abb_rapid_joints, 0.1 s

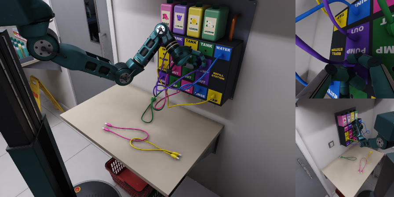R joints -13 50 86 -50 -107 -55, 715 12 1285, 82 -12 -56, 36 87 33, 22, tips 0 29 106, 12 7 149, -13 8 148. Torso joints 823. Base. Camera 340 -814 1713, 12 82 -56, 99 -16 -2
MoveAbsJ [-12.9,50.3,86.5,-50.2,-107.4,-55.2], vmax, fine, tool0;
g_MoveTo 22.4;
Set_thumb [0.0,29.3,106.4];
Set_index [12.2,7.0,149.0];
Set_middle [-13.1,7.6,148.5];
Set_torso [822.7];
Set_base [0.0,0.0,0.0];

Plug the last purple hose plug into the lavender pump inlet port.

MoveAbsJ [-13.9,51.6,82.2,-49.6,-105.6,-52.9], vmax, fine, tool0;
g_MoveTo 8.0;
Set_thumb [0.0,29.4,105.6];
Set_index [-9.3,-5.7,134.0];
Set_middle [7.8,-4.8,134.5];
Set_base [0.1,0.0,0.0];
